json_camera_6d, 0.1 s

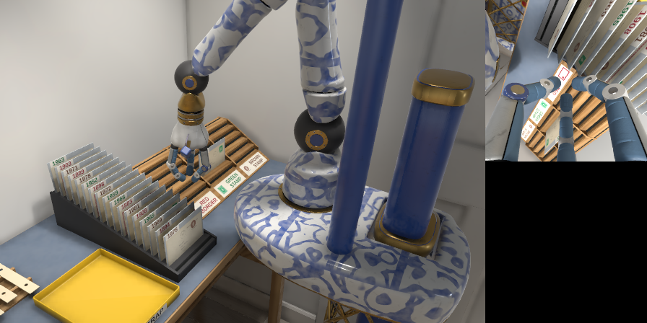R -133 32 1008, -9 85 51, -87 -32 38, 18, tips 0 -17 147, 14 9 146, -14 9 147. Base. Camera 704, 3 -88 -47
{"arm": {"position": [-0.133, 0.032, 1.008], "rotation": [-0.493, 0.410, -0.767, -0.865, -0.322, 0.384], "gripper": 0.018, "thumb": [0.000, -0.017, 0.147], "index": [0.014, 0.009, 0.146], "middle": [-0.014, 0.009, 0.147]}, "base": [0.000, 0.000, 0.000]}

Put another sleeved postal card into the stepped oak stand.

{"arm": {"position": [-0.140, 0.080, 0.974], "rotation": [-0.493, 0.399, -0.773, -0.867, -0.298, 0.399], "gripper": 0.018, "thumb": [0.000, -0.017, 0.147], "index": [0.015, 0.009, 0.146], "middle": [-0.014, 0.009, 0.147]}, "base": [0.000, 0.000, 0.000]}
